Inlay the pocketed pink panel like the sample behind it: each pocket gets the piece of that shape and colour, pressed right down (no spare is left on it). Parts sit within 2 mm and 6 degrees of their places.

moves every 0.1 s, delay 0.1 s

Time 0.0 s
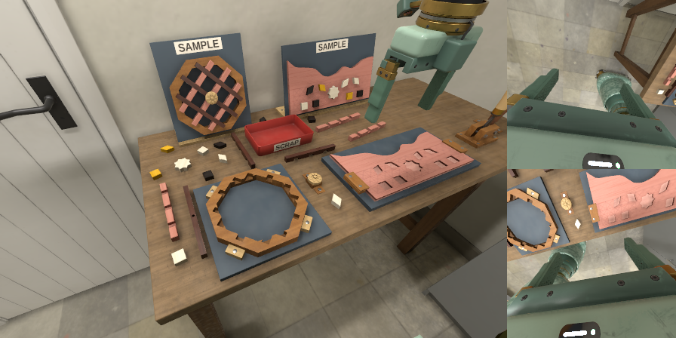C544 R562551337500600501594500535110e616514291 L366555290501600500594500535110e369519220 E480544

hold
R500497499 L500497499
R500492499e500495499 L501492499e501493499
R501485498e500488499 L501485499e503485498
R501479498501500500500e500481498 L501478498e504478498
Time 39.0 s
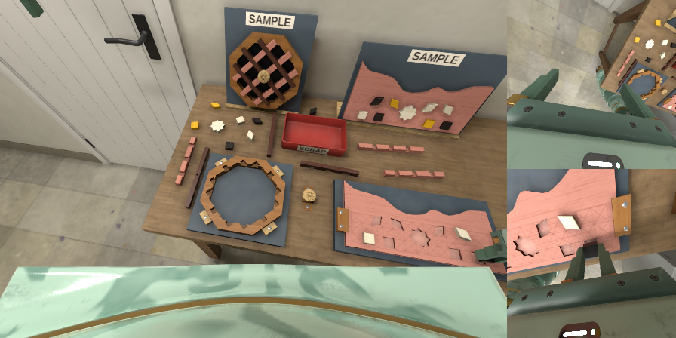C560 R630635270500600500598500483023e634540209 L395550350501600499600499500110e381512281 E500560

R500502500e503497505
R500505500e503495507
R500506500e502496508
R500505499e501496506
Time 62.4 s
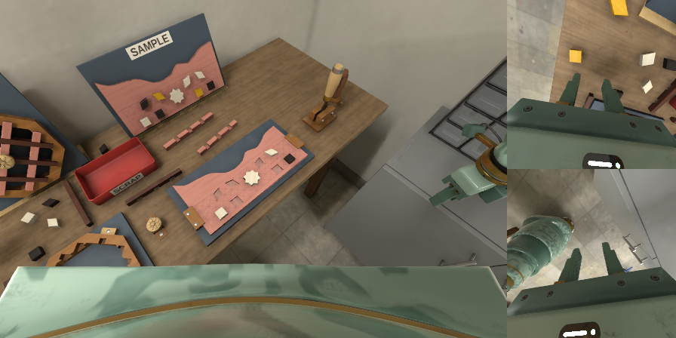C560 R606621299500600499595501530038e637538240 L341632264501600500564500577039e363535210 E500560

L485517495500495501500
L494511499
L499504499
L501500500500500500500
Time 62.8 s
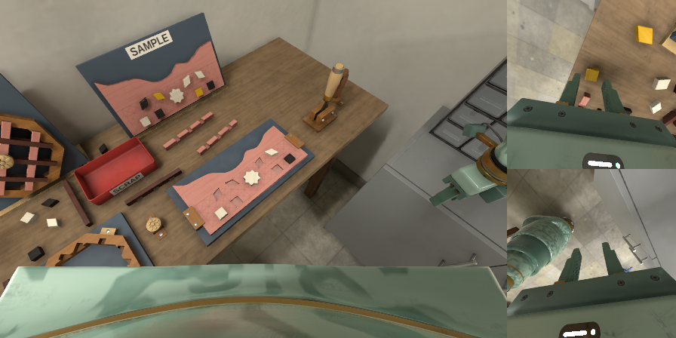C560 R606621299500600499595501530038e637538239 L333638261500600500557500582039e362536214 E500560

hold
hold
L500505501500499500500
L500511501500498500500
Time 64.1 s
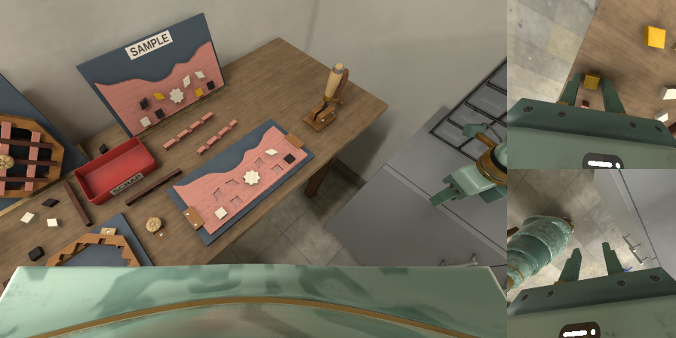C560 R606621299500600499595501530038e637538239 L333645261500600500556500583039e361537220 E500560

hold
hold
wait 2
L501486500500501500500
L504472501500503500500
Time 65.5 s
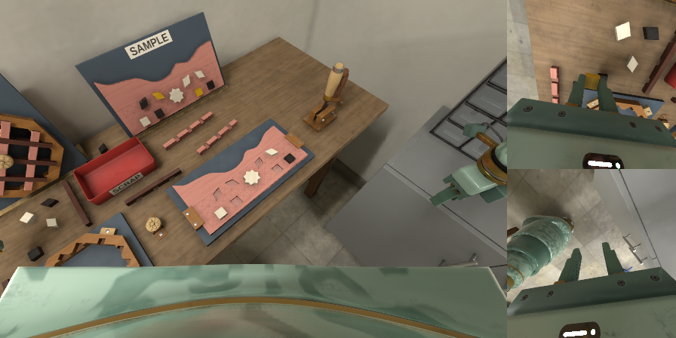C560 R606620299500600499595501530038e637538239 L360628271500600500579500562023e363532213 E500560

L553500519500515499500
L553499519500515499500
L553500519500514500500
L553500519500514500500
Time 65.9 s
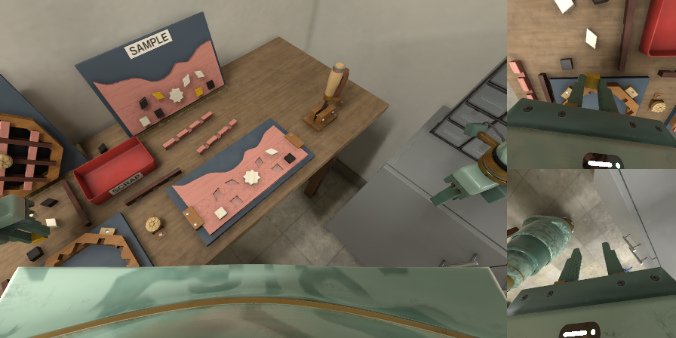C560 R606620299500600499595501530038e637538239 L382628280500600500590500544023e361534223 E500560

L553500520500514499500
L552500519500515499500
L552499519500515500500e507512552
L552499519500514500500
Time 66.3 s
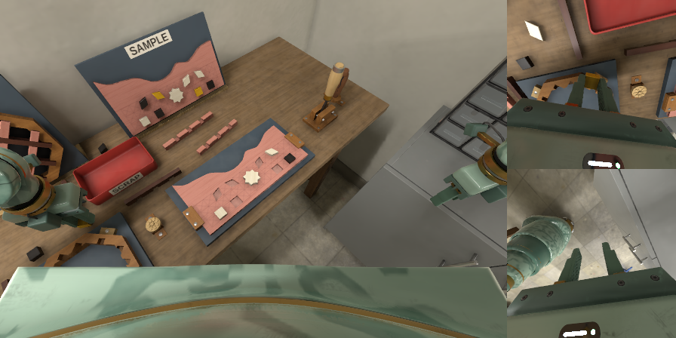C560 R606620299500600499595501530038e637538239 L404628288500600500597500524023e361540241 E500560

L552499519500514500500
L553500519500515499500
L553500519500515499500
L552500519500514500500
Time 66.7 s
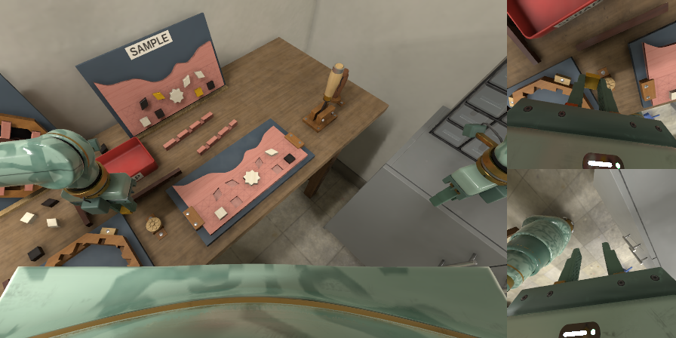C560 R606621299500600499595501530038e637538239 L426629296499600500600501503023e368546265 E500560

L552499519500514500500
L552499519501514500500e540504547
L553499519501515499500e543504542
L552500519500515499500
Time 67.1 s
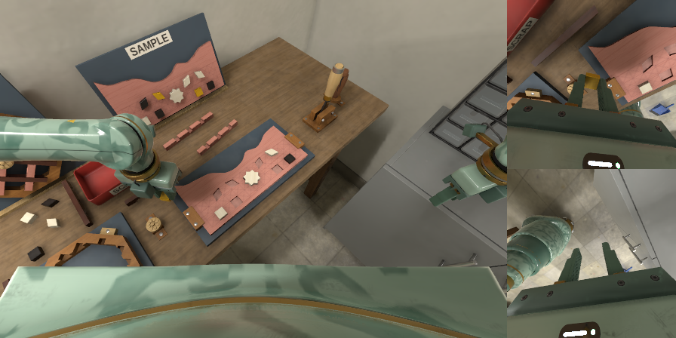C560 R606621299500600499595501530038e637538239 L448629304499600500598501483023e383550286 E500560

L552500519500514499500
L552499519500514500500
L552499519501514500500
L552499520501515500500
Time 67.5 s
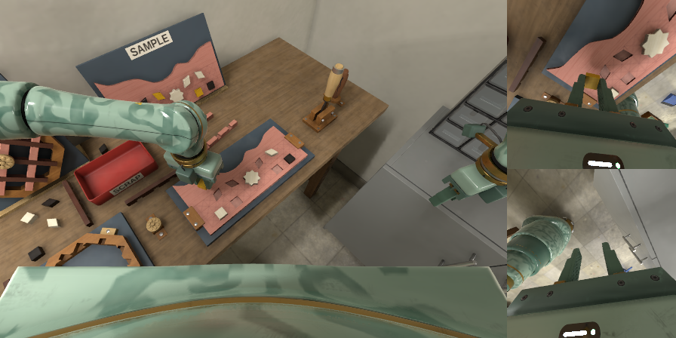C560 R606621299500600499595501530038e637538239 L467630311499600499594500465023e403552300 E500560

L552500519501515499500
L552500519500514499500
L552500519500514499500
L551500519501514500500
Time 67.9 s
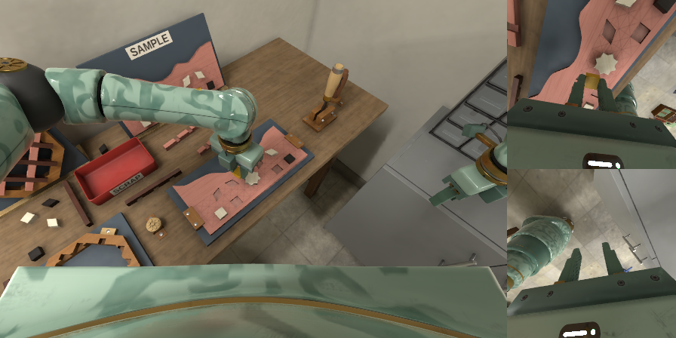C560 R606621299500600499595501530038e637538239 L492630321499600499583500444023e424554307 E500560

L548504518501514500500
L542509516501512499500
L527515511501508499500
L512519506501505499500
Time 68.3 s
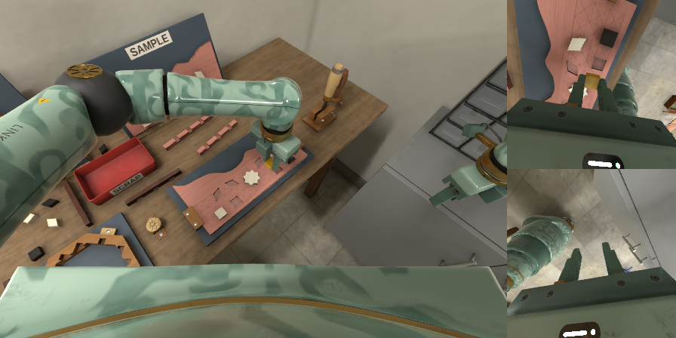C560 R606621299500600499595501530038e637538239 L512631328499600499570500429023e446558307 E500560

L502514502
hold
hold
hold
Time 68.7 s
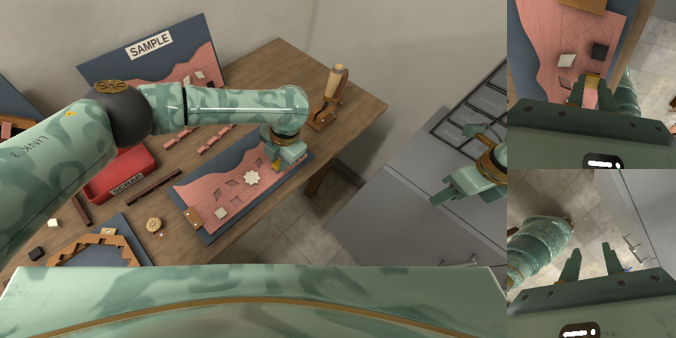C560 R606621299500600499595501530038e637538239 L515637329500600500567500425023e450561306 E500560

L499502499
L499504498
L499505498
L500505499
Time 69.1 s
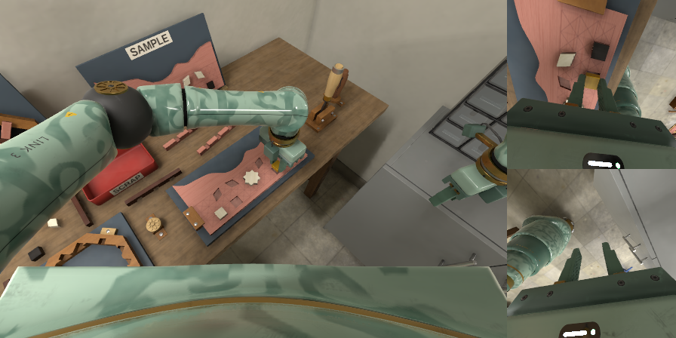C560 R606621299500600499595501530038e637538239 L515638329500600500567500426023e450562305 E500560

L500505499
L500504499
L500503500
L500503500
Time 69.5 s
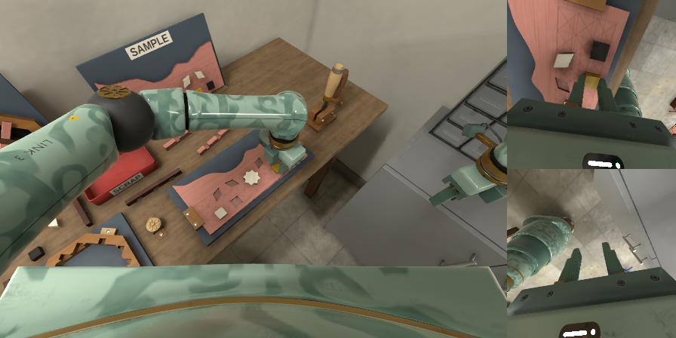C560 R606621299500600499595501530038e637538239 L515640329500600500567500426023e450563305 E500560

hold
L499503500
hold
hold
L499505500
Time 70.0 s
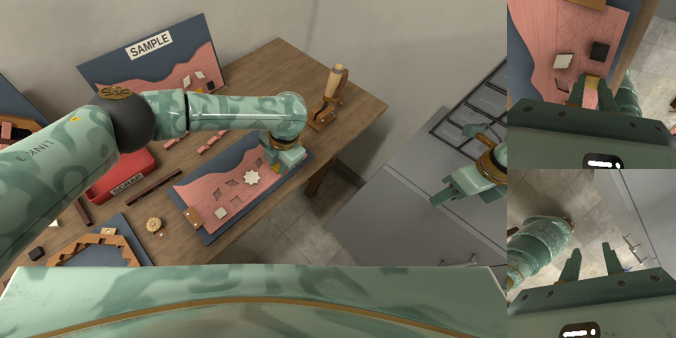C560 R606621299500600499595501530038e637538239 L515640329500600500567500426023e451563305 E500560

L499507500
L499508500
L499509500
hold
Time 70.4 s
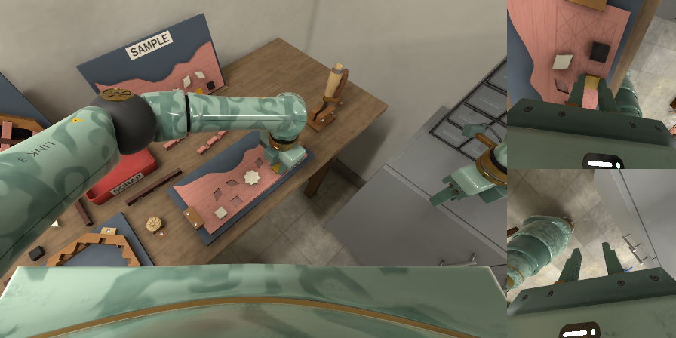C560 R606621299500600499595501530038e637538240 L515641329500600500567500426023e451564305 E500560

L499509500
hold
hold
L499504500
L499501500500500500510
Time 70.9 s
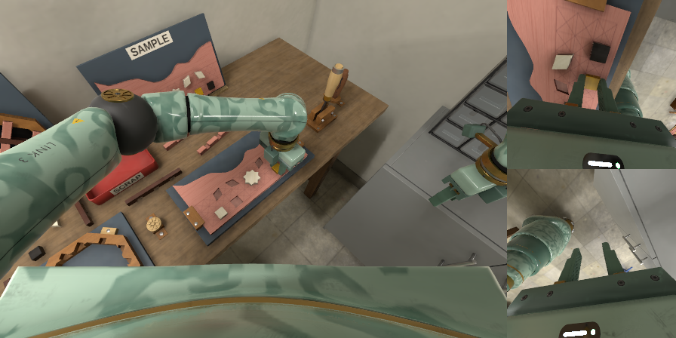C560 R606621299500600499595501530038e637538240 L515641329500600500567500426023e451564305 E500560

L499500500500500500507
L499497500
L498487499
L493476497
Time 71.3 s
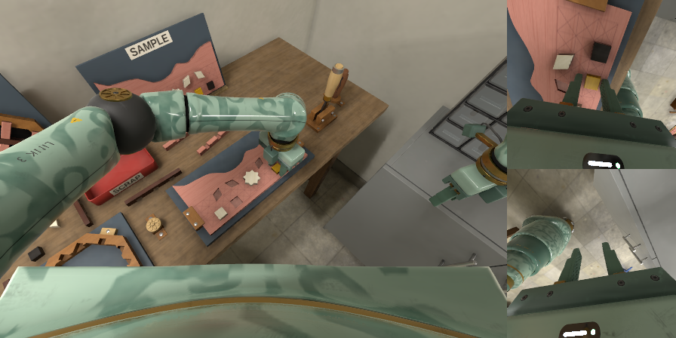C560 R606621299500600499595501530038e637538239 L515640329500600500567500425033e451564305 E500560

L478474491
L462480485500499501500
L451488481
L448495480499499500504
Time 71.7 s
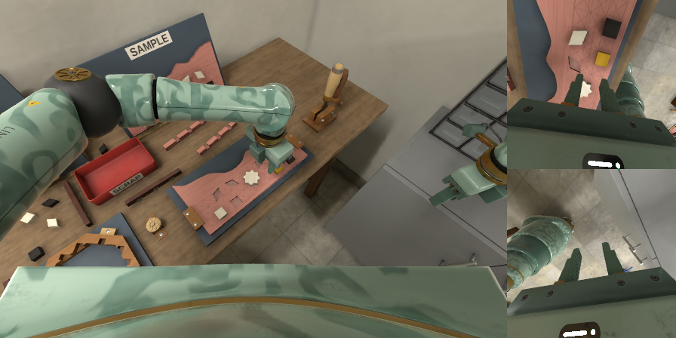C560 R606621299499600499595501530038e637538239 L504631325500600501567501426030e439558308 E500560

L448499480
L448500480
L448500480
L448500480
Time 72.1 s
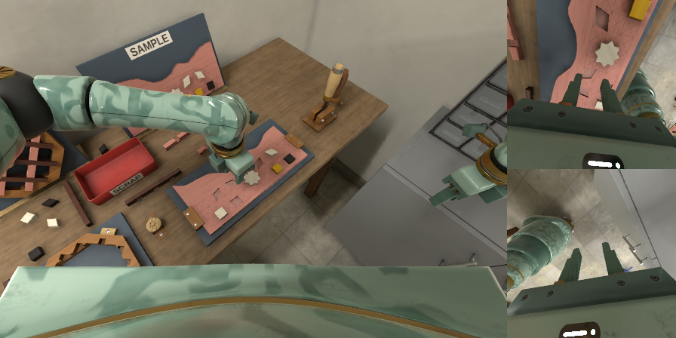C560 R606621299499600499595501530038e637538239 L483630316500600501568500426034e417556305 E500560

L448500479499499501500
L448500479499499501503
L448501480
L448501480
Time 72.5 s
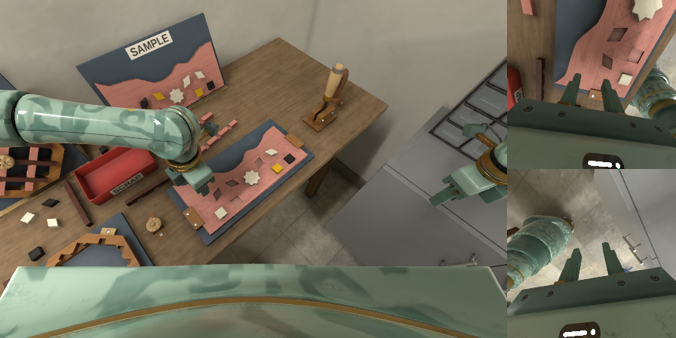C560 R606621299499600499595501530038e637538239 L462630308500600500568500427037e397554297 E500560

L449500480500499500500
L449500479
L449500479
L449500480499499501500
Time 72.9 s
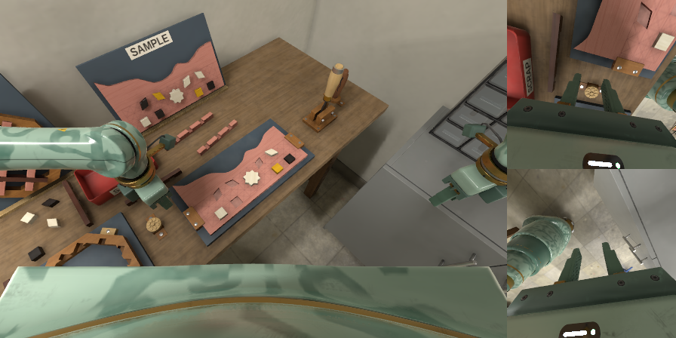C560 R606621299499600499595501530038e637538239 L440630300500600500569500428037e378551280 E500560

L449500481
L449500481
L450500480
L450500480
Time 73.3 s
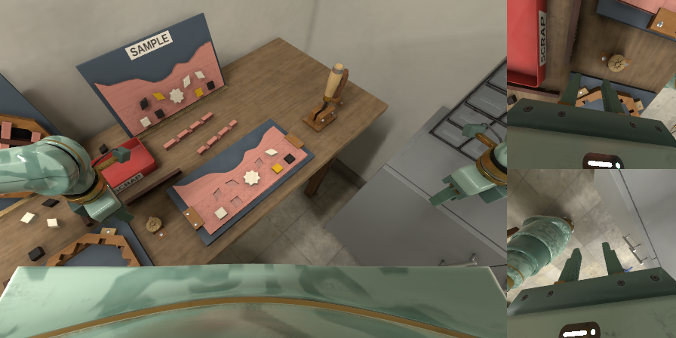C560 R606621299499600499595501530038e637538239 L419630292500600500569500428037e365546259 E500560

L449500480500499501500
L449500481
L449500481500499500500
L449500480
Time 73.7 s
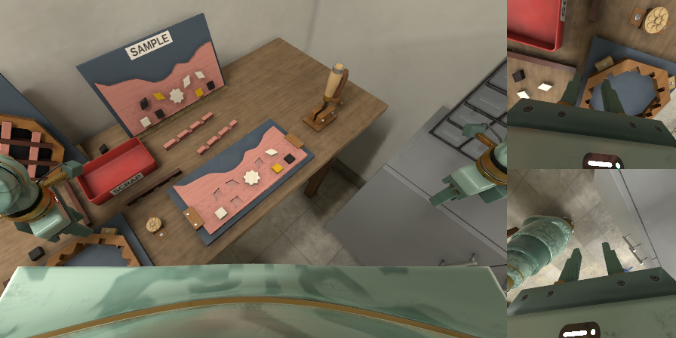C560 R606621299499600499595501530038e637538239 L398630283500600500570500429037e360539237 E500560

L449500480e502488459
L450501481
L454505483500499501500
L459509484
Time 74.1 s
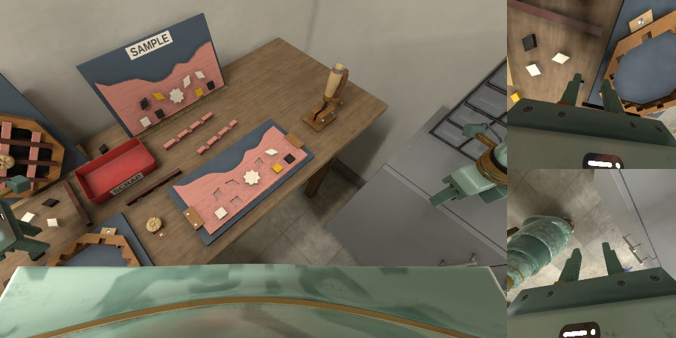C560 R606621299499600499595501530038e637538239 L377630275500600500571500429037e361533221 E500560

L472515489
L486517494
L495512498
hold
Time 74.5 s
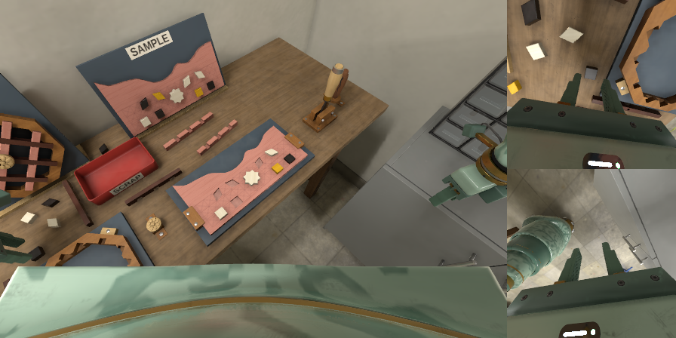C560 R606621299500600499595501530038e637538239 L367637271500600500571500430037e362532219 E500560

hold
hold
L500506501
L501512501500500499500
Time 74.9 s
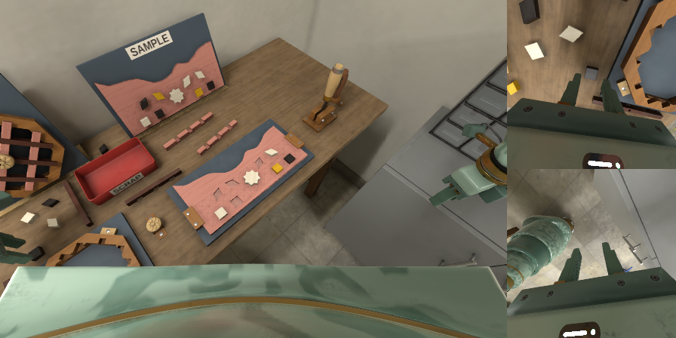C560 R606621299500600499595501530038e637538239 L367637271499600500571500430037e361533219 E500560

L501515501
L500513500
L500511500
L500508499
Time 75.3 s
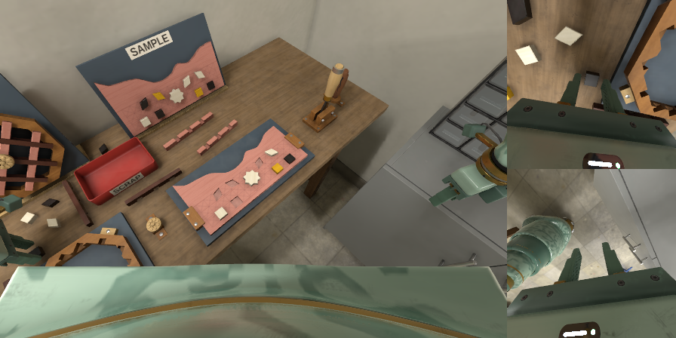C560 R606621299500600499595501530038e637538239 L367643271500600500571500430037e361534223 E500560

hold
L500501500
hold
hold
L500499500500500500463
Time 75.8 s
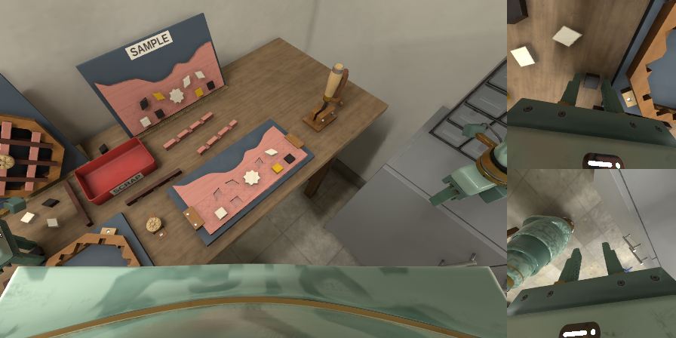C560 R606621299500600499595501530038e637538239 L367645272500600500571500430037e360535225 E500560

hold
hold
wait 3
L501487499e501498486
L504473500
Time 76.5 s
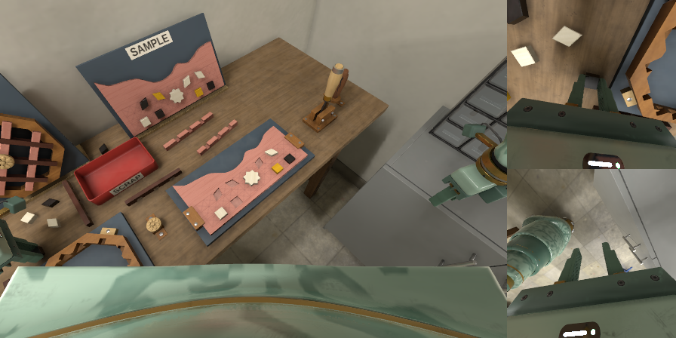C560 R606621299500600499595501530038e637538239 L367644272500600500571500430023e360535225 E500560

L517465504
L531466508
L543477512500501500500
L551489514
